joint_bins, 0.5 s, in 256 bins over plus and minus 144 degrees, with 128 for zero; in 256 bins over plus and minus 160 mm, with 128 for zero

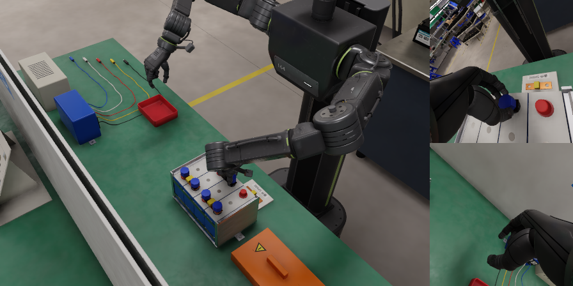R joints 119 77 -116 129 -114 65 -123, 465 -287 268, 0 0 -100, 100 1 0, 21, tips 13 16 105, 13 62 105, 5 36 62, -8 34 56, -18 33 50. L joints 101 28 -123 84 142 -71 -109, 462 102 155, 1 1 -100, 80 60 1, 20, tips 13 -23 104, 20 -56 105, 5 -56 105, -8 -34 51, -18 -33 46. Torso joints 710. Base. Camera 959 684 1055, -42 -57 -71, -80 60 0

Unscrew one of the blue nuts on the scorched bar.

128 128 128 128 128 128 128 65 128 128 128 128 128 128 128 128 128 128 128 128 128 128 128 136 137 120 148 103 163 189 17 128 128 128 128 128 128 128 128 128 127 128 126 128 127 126 128 128 128 128
